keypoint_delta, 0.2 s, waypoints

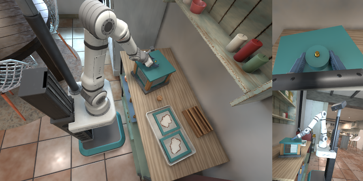R 230 668 651, 76 57 31, 37 0 -93, 58. Base. Camera 880, 11 86 51, 99 -13 0

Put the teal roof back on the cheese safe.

R499500500504500490497499508 B500500500
